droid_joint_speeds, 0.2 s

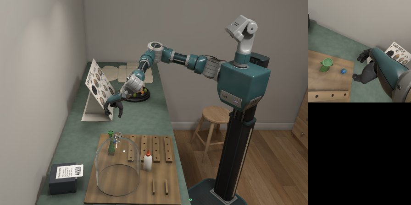R joints 106 56 -115 95 60 -82 98, 599 -345 192, 0 -1 -100, 58 -82 0, 48, tips 15 15 124, 24 78 125, 7 78 126, -10 40 66, -21 39 60. Torso joints 705. Base. Camera 1236 729 965, -57 -67 -49, -78 62 6

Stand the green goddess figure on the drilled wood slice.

[-0.16, -0.71, 0.09, -0.61, 0.18, 0.00, 0.09, 0.50, 0.000, 0.000, 0.000, 0.000, 0.000, 0.000, 0.000, 0.000, 0.000, 0.000, 0.000, 0.000, 0.000, 0.000, 0.000, 0.005, 0.000, 0.000, 0.00]
